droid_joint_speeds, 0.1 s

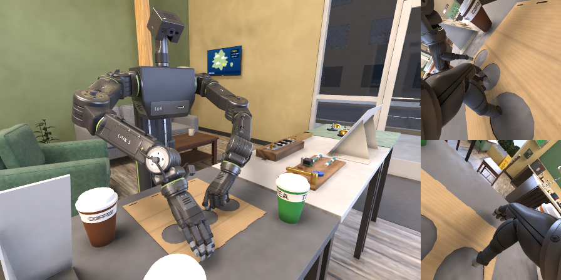R joints 77 33 -102 62 66 -36 38, 682 -220 28, 0 1 -100, 99 12 0, 81, tips 13 -15 101, 17 94 102, 3 94 103, -11 95 99, -23 92 83. L joints 71 3 -95 47 106 -43 -53, 590 -82 10, 9 1 -100, -11 99 0, 22, tips 13 -15 90, 14 -63 91, 5 -37 62, -8 -34 55, -18 -33 50. Torso joints 740. Base. Camera 1048 -441 387, -78 57 -26, 59 81 0

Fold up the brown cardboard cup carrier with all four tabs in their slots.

[0.00, 0.00, 0.00, 0.00, 0.00, 0.00, 0.00, 0.00, 0.000, 0.000, 0.000, 0.000, 0.000, 0.000, 0.000, 0.000, 0.000, 0.000, 0.000, 0.000, 0.000, 0.000, 0.000, -0.03, -0.02, 0.01, -0.06, 0.01, 0.01, -0.05, 0.72, 0.000, 0.000, 0.000, 0.000, 0.000, 0.000, 0.000, 0.000, 0.000, 0.000, 0.000, 0.000, 0.000, 0.000, 0.000, 0.000, 0.000, 0.000, 0.00]
